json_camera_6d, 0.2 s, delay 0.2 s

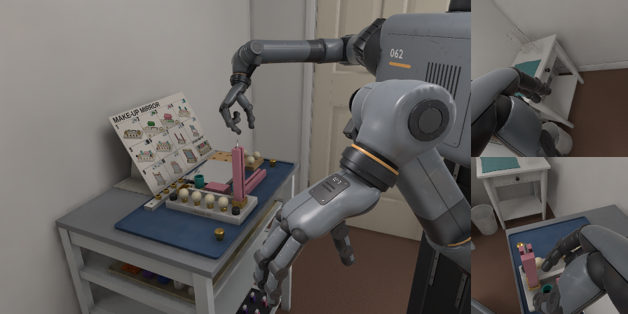R 24 -88 1029, 42 91 -2, -87 40 -29, 17, tips 17 23 123, 26 69 125, 6 44 74, -13 40 66. L 91 141 443, 4 92 38, 96 -14 24, 96, tips 17 13 122, 29 -106 123, 6 -107 125, -18 -107 121. Camera 1346, -4 -92 -38
{"right": {"position": [0.024, -0.088, 1.029], "rotation": [0.255, -0.136, -0.957, -0.871, 0.398, -0.288], "gripper": 0.017, "thumb": [0.017, 0.023, 0.123], "index": [0.026, 0.069, 0.125], "middle": [0.006, 0.044, 0.074], "ring": [-0.013, 0.040, 0.066]}, "left": {"position": [0.091, 0.141, 0.443], "rotation": [-0.278, -0.359, 0.891, 0.960, -0.142, 0.242], "gripper": 0.096, "thumb": [0.017, 0.013, 0.122], "index": [0.029, -0.106, 0.123], "middle": [0.006, -0.107, 0.125], "ring": [-0.018, -0.107, 0.121]}}

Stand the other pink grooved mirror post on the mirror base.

{"right": {"position": [0.049, -0.051, 1.113], "rotation": [-0.072, 0.107, -0.992, -0.972, 0.215, 0.093], "gripper": 0.020, "thumb": [0.017, 0.022, 0.124], "index": [0.026, 0.071, 0.125], "middle": [0.006, 0.044, 0.075], "ring": [-0.013, 0.040, 0.068]}, "left": {"position": [0.091, 0.141, 0.443], "rotation": [-0.279, -0.358, 0.891, 0.959, -0.142, 0.243], "gripper": 0.096, "thumb": [0.017, 0.013, 0.122], "index": [0.029, -0.106, 0.123], "middle": [0.006, -0.107, 0.125], "ring": [-0.018, -0.107, 0.121]}}
